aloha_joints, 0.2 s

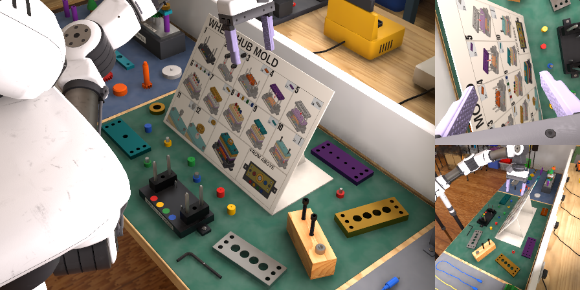R joints -63 108 76 67 61 107 76, 759 210 1185, -1 -28 -96, -100 -1 1, 82. Torso joints 672. Base. Camera 16 -634 1861, 47 61 -64, 79 -61 0
[-1.101, 1.886, 1.328, 1.167, 1.067, 1.869, 1.329, 0.74, 0.672, 0.000, 0.000, 0.000]

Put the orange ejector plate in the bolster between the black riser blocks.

[-1.101, 1.886, 1.328, 1.167, 1.067, 1.869, 1.328, 0.74, 0.672, 0.013, 0.017, 0.000]
